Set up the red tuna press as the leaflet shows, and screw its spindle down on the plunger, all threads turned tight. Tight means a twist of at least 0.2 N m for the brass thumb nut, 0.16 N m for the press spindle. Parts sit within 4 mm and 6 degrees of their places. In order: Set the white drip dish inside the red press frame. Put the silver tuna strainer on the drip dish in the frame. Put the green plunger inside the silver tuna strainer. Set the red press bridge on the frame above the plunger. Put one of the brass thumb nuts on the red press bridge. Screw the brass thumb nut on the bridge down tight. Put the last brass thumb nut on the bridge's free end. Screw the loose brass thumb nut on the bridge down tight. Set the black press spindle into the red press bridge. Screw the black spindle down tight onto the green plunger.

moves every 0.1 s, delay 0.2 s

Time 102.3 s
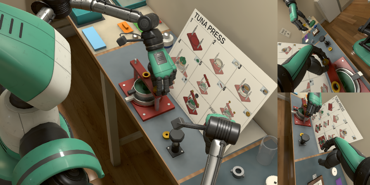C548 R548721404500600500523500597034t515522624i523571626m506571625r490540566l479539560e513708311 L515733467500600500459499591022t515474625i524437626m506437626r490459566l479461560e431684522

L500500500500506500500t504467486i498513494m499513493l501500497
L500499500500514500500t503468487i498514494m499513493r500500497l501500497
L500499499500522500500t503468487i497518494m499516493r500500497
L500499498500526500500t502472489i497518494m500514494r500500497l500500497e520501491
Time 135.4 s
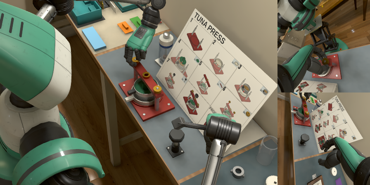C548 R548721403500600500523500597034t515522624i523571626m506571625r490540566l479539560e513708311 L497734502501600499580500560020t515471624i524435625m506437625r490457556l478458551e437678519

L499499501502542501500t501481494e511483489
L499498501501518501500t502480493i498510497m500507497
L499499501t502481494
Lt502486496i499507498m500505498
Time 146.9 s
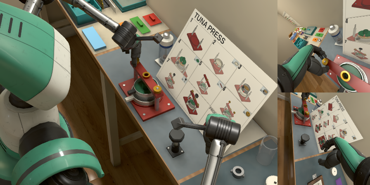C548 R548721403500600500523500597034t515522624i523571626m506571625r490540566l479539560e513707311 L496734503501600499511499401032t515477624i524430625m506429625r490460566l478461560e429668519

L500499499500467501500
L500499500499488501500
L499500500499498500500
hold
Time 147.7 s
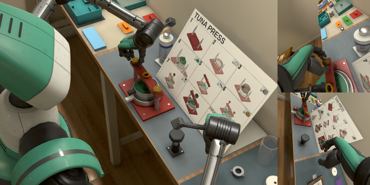C548 R548721403500600500523500597034t515522624i523571626m506571625r490540566l479539560e513707311 L496734503500600500566500425032t515477624i524430625m506429625r490460566l478461560e438664514

L500500501500501500500i500511500m500506499
L500500500500502500500t500494498i499502499
L500500500500508500500t502480493i498506497m499508496r500499498l501499498
L499500500500526500500t503468487i497512494m499514493r500500497
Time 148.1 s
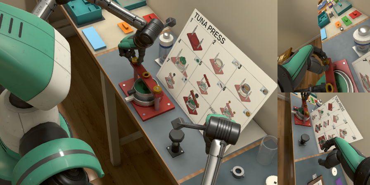C548 R548721403500600500523500597034t515522624i523571626m506571625r490540566l479539560e513707311 L496734503500600500565500424021t515473625i525437626m506437626r490460566l478461560e437664514

L499500500500543500500t502475491i498511496m499511495r500500497l501499497e475495509
L498499501501552500500t502473490i498513496m500513494r500500497
L498499501501554499500t502470488i498514496m500514494r500500497l501500498e456502515
L499500501500554499500t502467486i497516495m500515493r500500497l500500498
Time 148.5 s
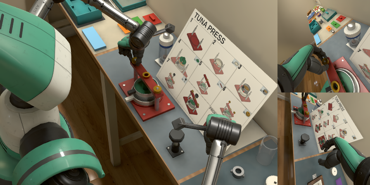C548 R548721403500600500523500597034t515522624i523571626m506571625r490540566l479539560e513707311 L496734503500600499525499403019t516471624i524436625m505438625r490460563l479460557e428663517

L499499500500554500500i497516494l500500498e446526518
L499499500500554500500r500499497l500500498
L500499500500554499500t501468486i498517494l500499498
L500499500500553499500
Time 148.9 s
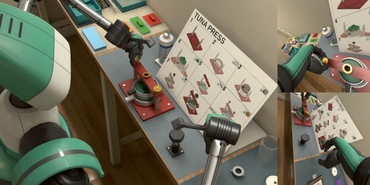C548 R548721404500600500523500597034t515522624i523571626m506571625r490540566l479539560e513707311 L496734503499600499448499414018t517470624i524435625m506438625r490460560l479460554e407672524

L500499500500552499500r500499498l500499498
L500499499500550499500
L500498499500548499500
L500498499499547499500t501469486r500499499
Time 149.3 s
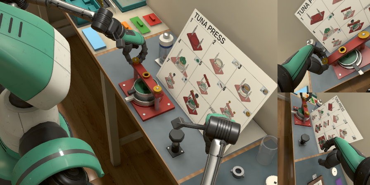C548 R548721404500600500523500597034t515522624i523571626m506571625r490540566l479539560e513707311 L496734503499600500403499475018t517470624i525436625m506437625r490458557l478459552e391683525

L500498500499547500500
L500498499500544499500
L500498499500537499500
L500498499500530500500
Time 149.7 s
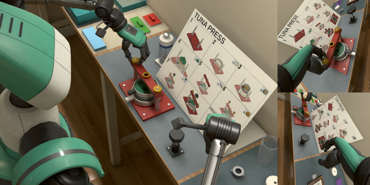C548 R548721404500600500523500597034t515522624i523571626m506571625r490540566l479539560e513707311 L496734503499600500409499542018t516469624i525436625m506437625r490458556l478459551e393684525

L500498499500527500500
L500498499500526500500
L500498499500526500500
L499498499500526500500
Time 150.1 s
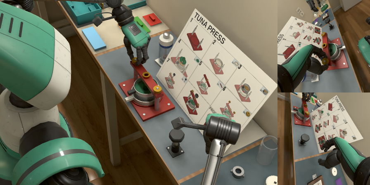C548 R548721404500600500523500597034t515522624i523571626m506571625r490540566l479539560e513707311 L496734503500600500437500577018t515470624i525436625m506437625r490458556l478459551e401682526

L499498499501527500500
L499498499501524500500
L499498499500517500500
L499498499500511500500
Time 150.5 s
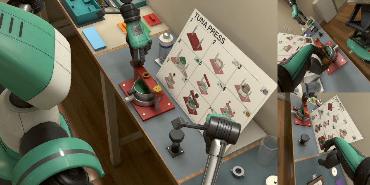C548 R548721404500600500523500597034t515522624i523571626m506571625r490540566l479539560e513707311 L496734503500600500471500596018t515470624i525436625m506437625r490458556l478459551e411682526

L499498499500509500500
L499498499500508500500
L499498499501508500500
L499498499501509500500e508494498
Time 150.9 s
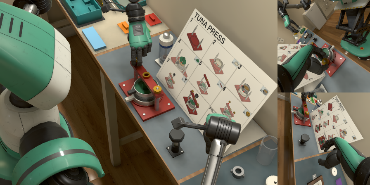C548 R548721404500600500523500597034t515522624i523571626m506571625r490540566l479539560e513707311 L496734503500600499488501599018t515470624i525436625m506437625r490458556l478459551e415682526

L499498499500509500500
L499498499500509500500
L499498499501509500500
L499499499500498500500
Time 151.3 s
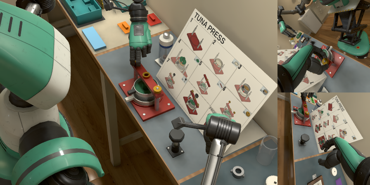C548 R548721404500600500523500597034t515522624i523571626m506571625r490540566l479539560e512706311 L496734503500600499501501600018t516470624i525436625m506437625r490458556l478459551e418681525

hold
hold
hold
hold
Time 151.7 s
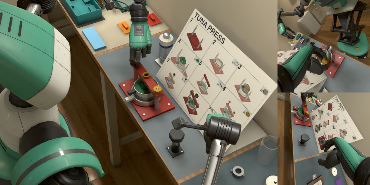C548 R548721404500600500523500597034t515522624i523571626m506571625r490540566l479539560e512706310 L496734503500600499501501600018t516470624i525436625m506437625r490458556l478459551e418681525

Lt501477492i497512496m500511495
L499499500500499500500t500493498i499503499m500503499
Lt500501500i500499500m500499500
L499499500500499500500t500501500i500499500m500499500
L499499500500497500500t500501500i500498500m500498500
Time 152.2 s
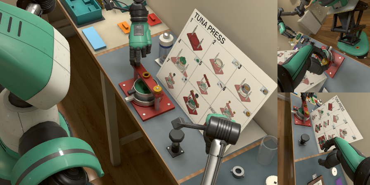C548 R548721403500600500523500597034t515522624i523571626m506571625r490540566l479539560e512706310 L496734503500600499500501600021t516472624i525435625m506436626r490458556l478459551e418681525

L499499500501494500500t500501500i500498500m500498500
L499499500501485500500t500505500i500495500m500494500r500501502l500500501
L498499499501475500500i500497500r500501504
L498498499500470500500t500503500i499498500l501502505e471498503
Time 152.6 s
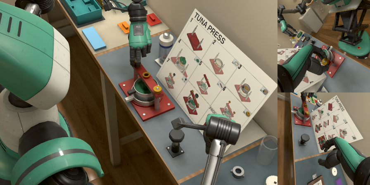C548 R548721403500600500523500597034t515522624i523571626m506571625r490540566l479539560e512706310 L496734503500600500488500599027t516474624i525432625m506433626r490458556l478459551e414681526

L499498500500471500500r500501506l500501503
L500498500500481500500t500499500m500500499l501502504
Lr500501505l501502503
Lr500500502l501501503
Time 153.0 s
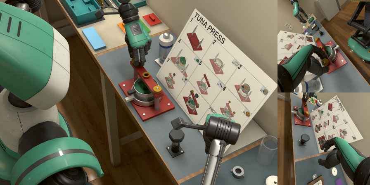C548 R548721403500600500523500597034t515522624i523571626m506571625r490540566l479539560e512706311 L496733503500600501452499588033t515477624i524430625m506429625r490459563l478460556e404681526

L500500500r500500502
Lt499498500i500503500m500502500l500499502
Lt499492500i500508500m500507500
L500500500500501500500t500489500i500512500m500511500
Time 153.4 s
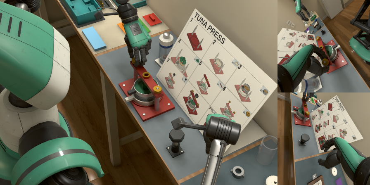C548 R548721403500600500523500597034t515522624i523571626m506571625r490540566l479539560e512706311 L496733503500600501451499587031t515476624i524431625m506430625r490460566l479461559e404681526

Lt500489500i500506500m500511500
L500500500500501500500t501494498i499503499m500502499
L499500500500503500500t502480493i498508497m500507496r500500497l500500498
L499501501500506500500t503468486i497515494m499513493
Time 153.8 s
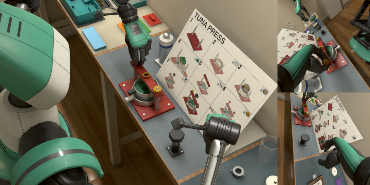C548 R548721403500600500523500597034t515522624i523571626m506571625r490540566l479539560e512706311 L496733503500600500452499588021t515472626i524437626m506435626r490460566l479461560e404681526

L500500500500514500500t504466485i497517493m499515492r500500497l501500497
L500500500500522500500t503466485i497519493m499517492r500500497
L500500499500526500500l501499497
L500499499500526501500i498520492r500500497
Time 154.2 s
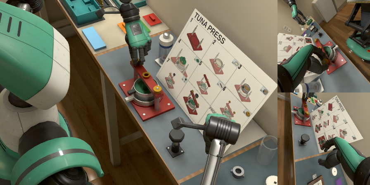C548 R548721404500600500523500597034t515522624i523571626m506571625r490540566l479539560e512706311 L496733503500600500470500596018t518469624i523436626m505436625r491460562l479461557e409681526

L500500499500520501500t499466485m501515494r500500497l500500498
L499499500500491499500i497520493l500500498
L499499500500484499500t496467485i496517494m501515493r499499497l500500498
hold
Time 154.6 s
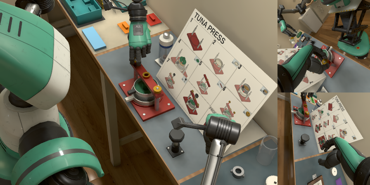C548 R548721404500600500523500597034t515522624i523571626m506571625r490540566l479539560e512706311 L496733503500600500488500599017t519469624i525439625m505436625r491460559l479460554e414682526

Lm500518492l500499498
hold
L502496500t499481493i498509497m501510496l500500499
L502488500t500498500i500501500m501501500l500501501
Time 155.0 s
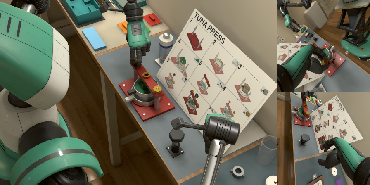C548 R548721404500600500523500597034t515522624i523571626m506571625r490540566l479539560e512706311 L495733503500600500482500598017t516469624i524439625m505435625r490459557l479459552e412682526

L502484500500498500500t500501500i500499500m500499500
L501484500500493499500t500501500i500499500m499499500
L500492499500488500500t500507500i500493500m500494500r500500502l501500502e489497501
L499496500500486500500t499511500i500488500m501489500r500501506e487498501
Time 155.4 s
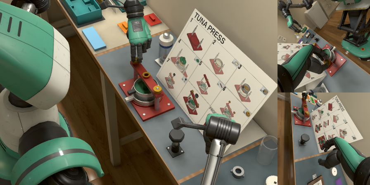C548 R548721403500600500523500597034t515522624i523571626m506571625r490540566l479539560e512706311 L496729503500600500478500597018t516469624i524438625m505434626r490459557l478460552e411681526

L500498500500486500500t499510500m501492500l501501505e487500500
L501500500500486500500m501497500r500500503l500500503
L502503500500489500500r500500502l500500503
L501509500r500500502l500500502
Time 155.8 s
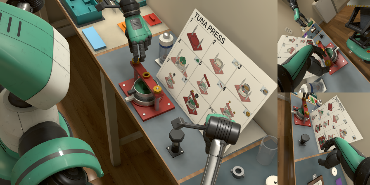C548 R548721404500600500523500597034t515522624i523571626m506571625r490540566l479539560e512706310 L496728503500600500458500591039t515480624i524426625m506425626r490460563l479461557e406681526

L500511500r500500502
L500507500r500500502l500500501
Ll501500501
hold
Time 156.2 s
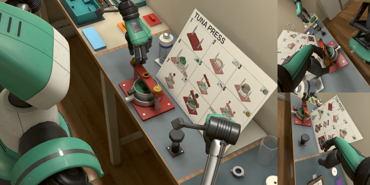C548 R548721404500600500523500597034t515522624i523571626m506571625r490540566l479539560e512706310 L496731503500600500454500589040t515481624i524426625m506426626r490460565l478461559e405682526

hold
L500500500
L500503500
L500505500
L500506500
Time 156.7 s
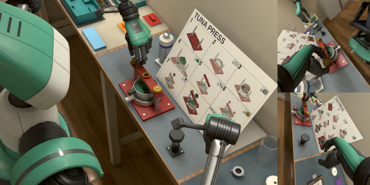C548 R548721403500600500523500597034t515522624i523571626m506571625r490540566l479539560e512706310 L496732503500600500454500589040t515481624i524426625m506426626r490460566l479461559e405682526

L500505500
L499505500
L499505500
L500500500
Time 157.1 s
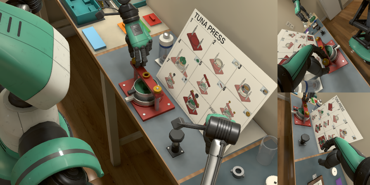C548 R548721403500600500523500597034t515522624i523571626m506571625r490540566l479539560e512706310 L496734503500600500454500589040t515481624i524426625m506426625r490460566l479461559e405683527

hold
hold
hold
Li499499500
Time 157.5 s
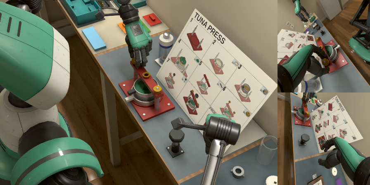C548 R548721403500600500523500597034t515522624i523571626m506571625r490540566l479539560e512706310 L496734503500600500454500589040t515481624i523426625m506426625r490460566l479461559e405683527

hold
Lt500499500i500501500m500501500
L499499500t500494500i500507500m500507500
L497498500t500489500i500511500m500511500
Lt500493499i500503499m500503499
Lt501482496i499508498m500508497r500500498l500500498
Lt503473490i498512496m499513494r500500497
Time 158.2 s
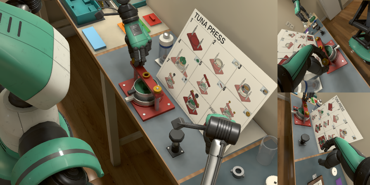C548 R548721403500600500523500597034t515522624i523571626m506571625r490540566l479539560e512706310 L496734503500600500454500589024t515473624i523434625m506433626r490460566l479461559e405683527

Lt502479493i499510498m499511496r500500497l501500497
Lt502479493i499510497m500511496r500500497
Lt502477492i499511497m500512496r500500497l501499498
Lt503476491r500500497l500500498
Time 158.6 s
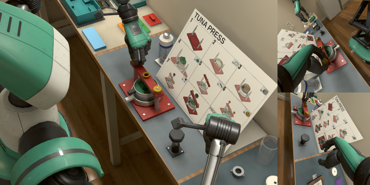C548 R548721404500600500523500597034t515522624i523571626m506571625r490540566l479539560e512706311 L496734503500600500454500589020t515470624i523436625m506435624r490460562l479461556e405683527

Lt502477492r500500497l500500498
Lt502478492i498509497m500511496l500500498
Lt502479493m500510496r500499497l500499498
Lt502482494i499507498m500509497r500499498
